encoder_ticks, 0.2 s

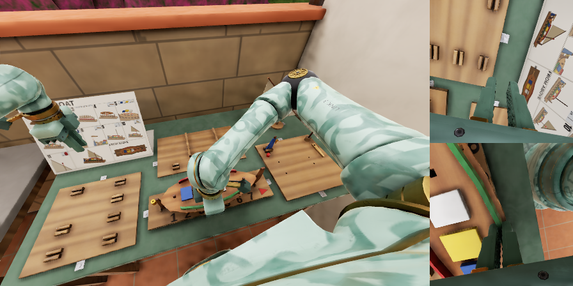R joints 94 26 -111 134 99 -91 60, 280 -85 99, 0 0 -100, -98 21 0, 5. L joints 92 31 -81 64 121 -115 -29, 601 253 200, 0 0 -100, 99 -16 0, 16. Torso joints 345. Base. Head -24 49. Camera 135 -31 567, 60 -27 -75, -41 -91 0
3114,2343,780,3574,3171,1016,2730,5,3090,2405,1125,2775,3430,738,1715,16,345,0,0,2048,1774,2602

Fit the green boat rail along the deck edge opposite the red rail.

3105,2342,776,3573,3158,1019,2732,0,3090,2406,1126,2775,3430,738,1715,16,345,0,0,2048,1774,2602
